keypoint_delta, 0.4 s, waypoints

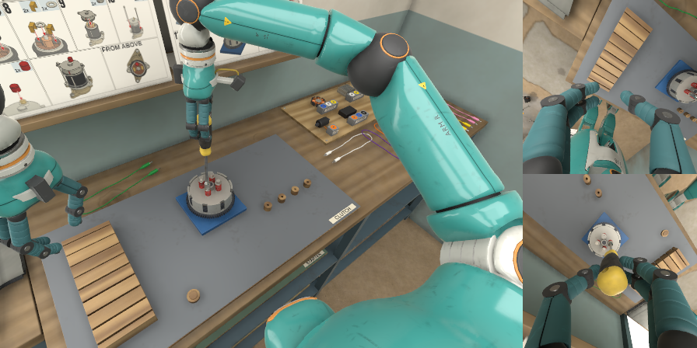R -87 378 479, 1 100 0, -7 0 -100, 23, tips 0 -20 145, 12 21 147, -12 20 146. L -272 400 231, 0 100 0, 39 0 92, 30, tips 0 24 145, 12 -23 147, -12 -23 147. Base. Camera 692, 7 73 68, 100 -9 0

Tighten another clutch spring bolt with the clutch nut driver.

R501500500509499482490499517t500521491i500482494m500483494 L500500500498500495502500504t500500500i500501500
